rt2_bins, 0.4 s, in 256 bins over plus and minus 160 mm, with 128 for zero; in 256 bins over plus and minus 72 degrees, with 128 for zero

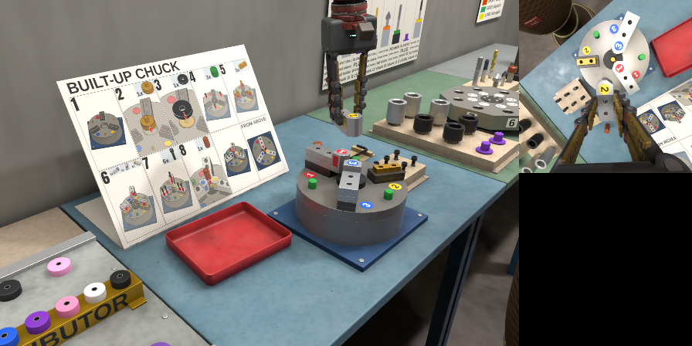R 534 183 198, -6 -6 -100, 33 94 -8, 32. Camera -93 780 507, 75 -47 -47, -53 -85 1

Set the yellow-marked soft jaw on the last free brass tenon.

0 101 124 134 126 129 72 213
